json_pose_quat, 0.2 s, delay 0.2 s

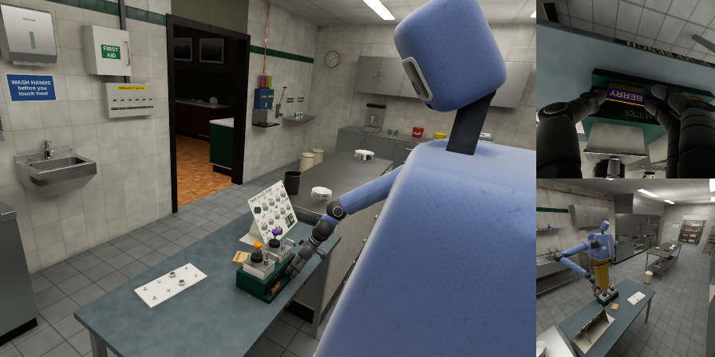R 627 -457 69, 39 15 -91, -34 94 0, 69, tips 0 -43 177, 15 53 178, -15 44 181. Base. Camera -23 534 921, 62 -71 -34, -73 -68 8
{"arm": {"position": [0.627, -0.457, 0.069], "rotation": [0.212, -0.171, 0.962, 0.038], "gripper": 0.069, "thumb": [0.000, -0.043, 0.177], "index": [0.015, 0.053, 0.178], "middle": [-0.015, 0.044, 0.181]}, "base": [0.000, 0.000, 0.000]}

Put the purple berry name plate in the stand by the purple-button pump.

{"arm": {"position": [0.630, -0.461, 0.067], "rotation": [0.211, -0.182, 0.960, 0.041], "gripper": 0.054, "thumb": [0.000, -0.026, 0.173], "index": [0.015, 0.052, 0.178], "middle": [-0.015, 0.020, 0.176]}}
